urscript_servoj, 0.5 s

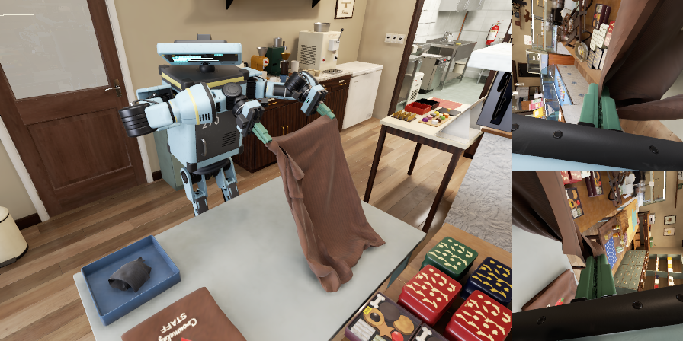R joints 112 38 -87 109 -137 81 166, 580 -157 1281, 89 -4 -45, 45 -1 89, 2. L joints 94 38 -66 111 36 -85 -27, 582 169 1277, 90 0 -44, -44 1 -90, 3. Torso joints 516. Base. Camera 1158 -709 1649, -64 57 -51, 66 75 0
servoj([1.9479, 0.6548, -1.5125, 1.9073, -2.3914, 1.4058, 2.9037]) # right
rq_move(250) # right
servoj([1.6487, 0.6586, -1.1544, 1.9311, 0.6238, -1.4874, -0.4717]) # left
rq_move(249) # left
set_torso([0.516])
set_base([0.000, 0.000, 0.0000])

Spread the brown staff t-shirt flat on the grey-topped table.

servoj([1.9433, 0.6516, -1.5150, 1.8924, -2.3919, 1.3961, 2.8973]) # right
rq_move(255) # right
servoj([1.6469, 0.6528, -1.1574, 1.9147, 0.6230, -1.4797, -0.4774]) # left
rq_move(255) # left
set_base([-0.067, 0.002, -0.0031])
